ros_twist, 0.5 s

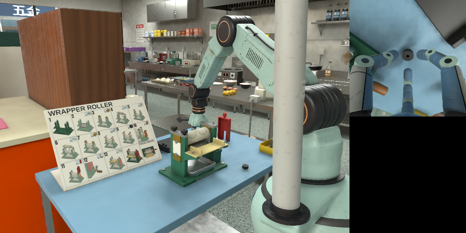R 535 -151 43, -1 0 -100, 26 -97 0, 38, tips 0 -27 147, 24 14 147, -23 14 147. Base. Camera -286 672 501, 74 -61 -27, -64 -77 0

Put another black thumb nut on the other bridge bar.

twist: {linear: {x: 0.000, y: 0.000, z: -0.050}, angular: {x: -0.01, y: -0.01, z: 0.00}}
gripper: {position: 0.038}
thumb: {thumb_x: 0.000, thumb_y: 0.000, thumb_z: 0.000}
index: {index_x: 0.000, index_y: 0.000, index_z: 0.000}
middle: {middle_x: 0.000, middle_y: 0.000, middle_z: 0.000}
cmd_vel: {linear: {x: 0.000, y: 0.000}, angular: {z: 0.000}}
